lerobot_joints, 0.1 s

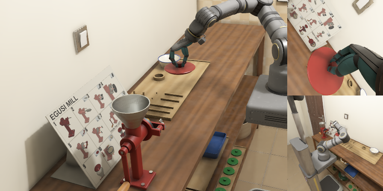R joints 58 64 108 122 90 -70 -120, 454 131 255, -1 -1 -100, 98 22 -1, 11, tips 13 27 104, 18 50 105, 3 51 105. Torso joints 580. Base. Camera -65 1501 909, 40 -79 -47, -91 -41 -8
{"j1.pos": 58.4, "j2.pos": 63.9, "j3.pos": 107.6, "j4.pos": 121.6, "j5.pos": 89.7, "j6.pos": -70.3, "j7.pos": -119.9, "grip.pos": 13, "thumb_x.pos": 13.0, "thumb_y.pos": 27.0, "thumb_z.pos": 104.0, "index_x.pos": 17.8, "index_y.pos": 49.6, "index_z.pos": 104.7, "middle_x.pos": 2.9, "middle_y.pos": 51.0, "middle_z.pos": 104.7, "t1.pos": 580.4, "forward.pos": 0.0, "left.pos": 0.0, "turn_left.pos": 0.0}

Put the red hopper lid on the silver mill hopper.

{"j1.pos": 44.7, "j2.pos": 59.6, "j3.pos": 106.7, "j4.pos": 113.6, "j5.pos": 92.4, "j6.pos": -72.1, "j7.pos": -119.1, "grip.pos": 0, "thumb_x.pos": 14.7, "thumb_y.pos": 43.2, "thumb_z.pos": 98.2, "index_x.pos": 17.3, "index_y.pos": 40.5, "index_z.pos": 101.2, "middle_x.pos": 3.9, "middle_y.pos": 44.0, "middle_z.pos": 100.7, "t1.pos": 580.3, "forward.pos": 0.0, "left.pos": -0.1, "turn_left.pos": 0.0}
